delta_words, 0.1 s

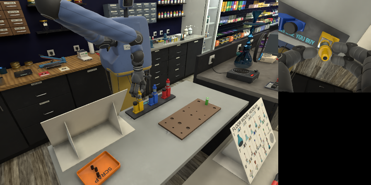R -24 504 889, 0 100 0, -49 0 -87, 28, tips 0 -26 159, 15 24 160, -15 24 160. Base. Camera 640, -3 48 88, 100 5 0

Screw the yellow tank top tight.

R right 0 ccw 22 close 1t500500500i500500500m500500500 B500500500
